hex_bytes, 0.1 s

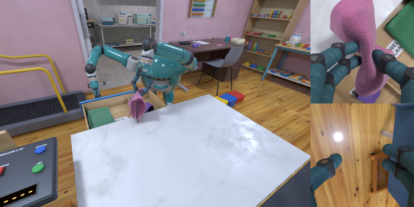R -415 609 946, 16 94 -30, 45 -34 -82, 56, tips 0 -37 146, 12 36 147, -12 36 147. L -65 376 668, -19 93 -30, -93 -7 37, 14, tips 0 21 146, 12 -12 147, -12 -7 148. Base. Camera 1279, 2 55 83, 100 -3 0

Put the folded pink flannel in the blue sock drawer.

8008008008008008008EC80080080080080080080080080079B9427EC7CD7D8900FEF8007DE7F380081A7F98008167F7800800800
